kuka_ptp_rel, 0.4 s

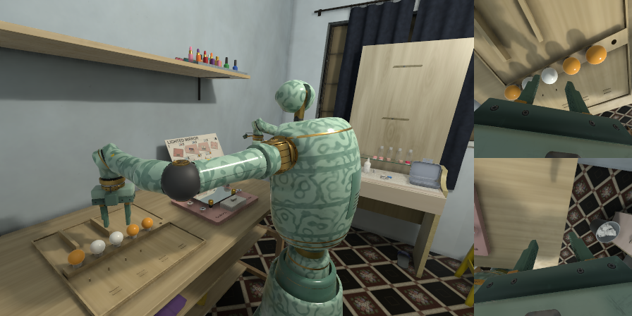R joints 80 62 -58 117 135 -134 82, 457 -304 144, 0 -1 -100, 34 -94 1, 62. L joints 87 79 -74 82 123 -110 0, 470 559 104, -1 -1 -100, -63 -78 1, 51. Torso joints 231. Base. Camera -184 871 500, 54 -80 -26, -82 -57 5

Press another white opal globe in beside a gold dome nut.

R: PTP_REL {A1 0.07, A2 -0.03, A3 -0.06, A4 0.05, A5 0.04, A6 -0.03, A7 0.11}
L: PTP_REL {A1 -0.84, A2 0.21, A3 0.06, A4 -1.28, A5 -1.01, A6 1.81, A7 -1.45}
